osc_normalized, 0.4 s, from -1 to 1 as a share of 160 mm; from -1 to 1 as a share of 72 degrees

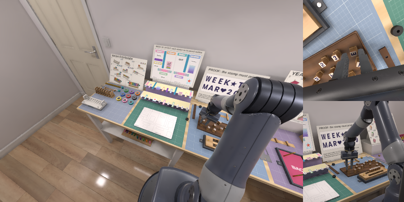R 520 -38 48, 1 0 -100, 31 95 0, 24. Base. Camera 16 181 686, 65 24 -72, 35 -94 0

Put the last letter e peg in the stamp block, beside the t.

[-0.003, -0.001, -0.131, 0.000, 0.000, 0.000, 1.00, 0.000, 0.000, 0.000]
